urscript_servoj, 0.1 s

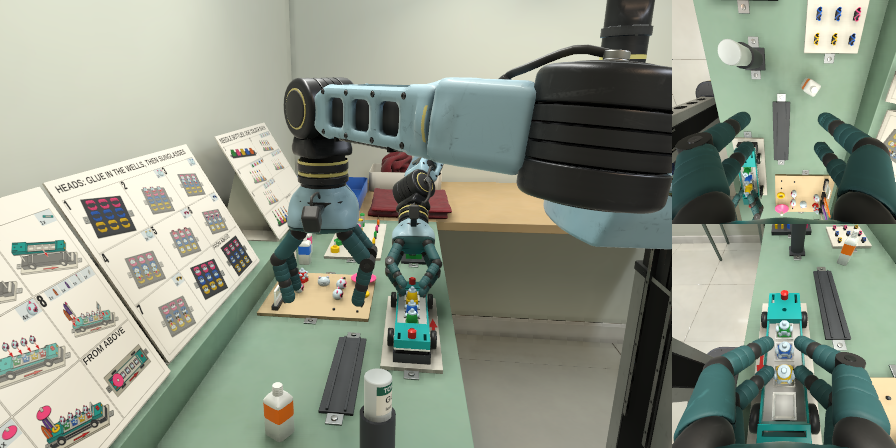R joints 90 57 -121 125 -70 23 -139, 345 -36 85, -2 75 -66, 100 2 0, 20, tips 19 -18 131, 19 18 131, -19 19 131, -19 -19 131. L joints 103 61 -98 109 -83 91 48, 453 258 202, 0 0 -100, 100 2 0, 69, tips 19 43 131, 19 -43 131, -19 -43 131, -19 43 131. Torso joints 673. Base. Camera 345 814 450, 16 -95 -28, -99 -16 -1
servoj([1.5784, 0.9943, -2.1148, 2.1869, -1.2231, 0.4006, -2.4286]) # right
rq_move(209) # right
set_thumb([0.019, -0.018, 0.131]) # right
set_index([0.019, 0.018, 0.131]) # right
set_middle([-0.019, 0.019, 0.131]) # right
set_ring([-0.019, -0.019, 0.131]) # right
servoj([1.8035, 1.0678, -1.7149, 1.9000, -1.4455, 1.5890, 0.8441]) # left
rq_move(97) # left
set_thumb([0.019, 0.043, 0.131]) # left
set_index([0.019, -0.043, 0.131]) # left
set_middle([-0.019, -0.043, 0.131]) # left
set_ring([-0.019, 0.043, 0.131]) # left
set_torso([0.673])
set_base([0.000, 0.000, 0.0000])

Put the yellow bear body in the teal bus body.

servoj([1.5574, 1.0001, -2.1048, 2.1779, -1.2027, 0.3970, -2.4523]) # right
set_middle([-0.019, 0.014, 0.129]) # right
set_ring([-0.019, -0.014, 0.130]) # right
rq_move(96) # left
set_index([0.019, -0.042, 0.131]) # left
set_base([0.000, 0.000, 0.0002])
